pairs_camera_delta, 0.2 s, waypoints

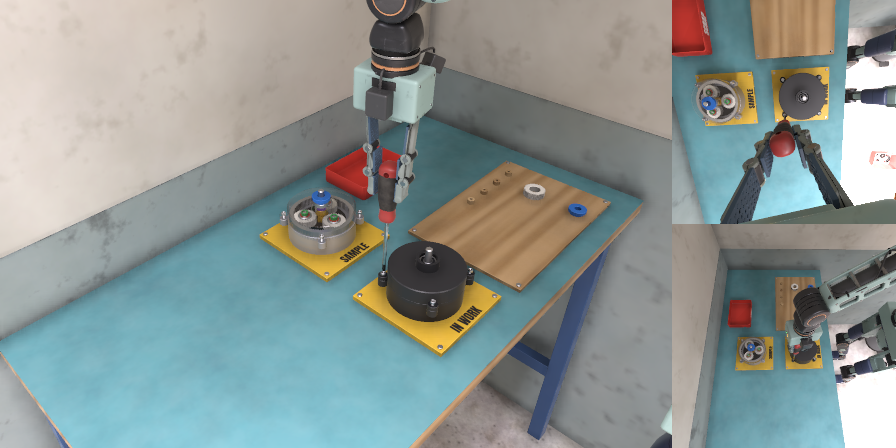R 78 -62 885, 0 80 60, 85 32 -43, 32. Base. Camera 1583, -1 -80 -60

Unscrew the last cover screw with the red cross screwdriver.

position x=+2 y=+0 z=-1 rotation rx=+0.3 ry=+22.8 rz=+17.2 grip=-31
